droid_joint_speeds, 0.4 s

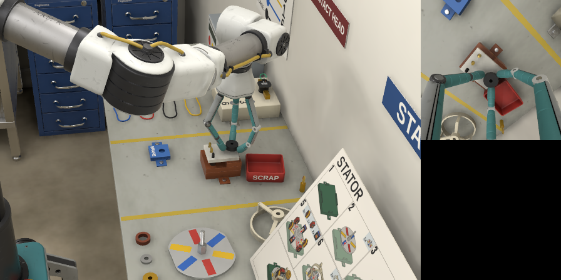R joints 70 37 -84 75 -104 80 -149, 585 -169 66, 0 0 -100, 99 12 0, 27, tips 0 -20 199, 18 9 200, -17 11 200. Torso joints 449. Base. Camera 165 -1340 1018, 24 76 -60, 96 -27 4

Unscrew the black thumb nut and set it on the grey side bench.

[0.00, 0.00, 0.00, 0.00, 0.00, 0.00, 0.00, 0.79, 0.000, -0.016, 0.000, 0.010, 0.008, 0.000, -0.013, 0.006, 0.001, 0.000, 0.000, 0.000, 0.000]
